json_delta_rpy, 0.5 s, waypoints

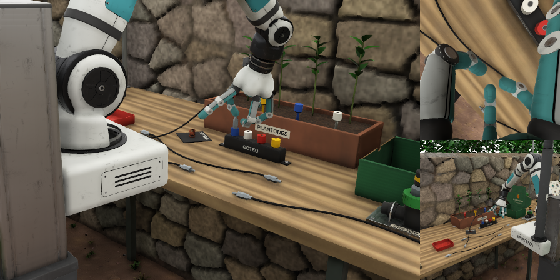R 537 72 129, -2 32 -95, 7 -95 -32, 26, tips 0 -21 133, 105 -34 136, 12 17 132, -12 17 133, -112 -37 129. Base. Camera -327 -732 476, 65 69 -33, 74 -67 4

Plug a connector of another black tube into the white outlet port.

{"arm": {"position": {"x": -58.9, "y": -16.9, "z": -40.3}, "rotation": {"roll": -14.3, "pitch": 3.2, "yaw": -42.6}, "grip": 0.17, "thumb": {"thumb_x": 0.0, "thumb_y": -0.4, "thumb_z": 0.1}, "index": {"index_x": 4.6, "index_y": -1.7, "index_z": -4.1}, "middle": {"middle_x": 0.9, "middle_y": 0.3, "middle_z": 0.6}, "ring": {"ring_x": 0.4, "ring_y": 0.7, "ring_z": 0.1}, "little": {"little_x": -0.2, "little_y": -0.1, "little_z": -0.2}}, "base": {"forward": -0.2, "left": 0.4, "turn_left": 0.0}}
